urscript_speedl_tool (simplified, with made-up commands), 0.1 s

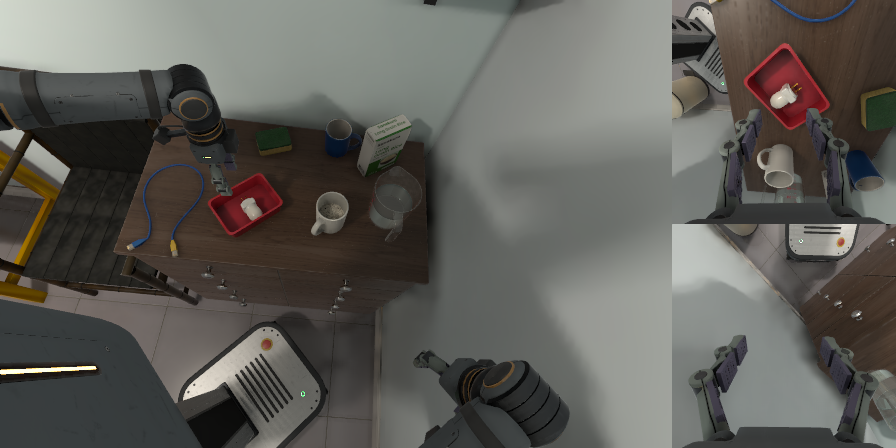R 237 602 -45, 0 100 0, -65 0 76, 88. L -184 627 367, 5 100 -6, 1 6 100, 55. Camera 797, 8 92 39, 100 -9 0

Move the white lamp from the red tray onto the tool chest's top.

right: speedl(in_tool([0.000, 0.000, 0.000, 0.00, 0.00, 0.00]), a=5)
right: rq_move(43)
left: speedl(in_tool([-0.015, 0.000, 0.004, 0.08, -0.06, 0.64]), a=5)
left: rq_move(122)
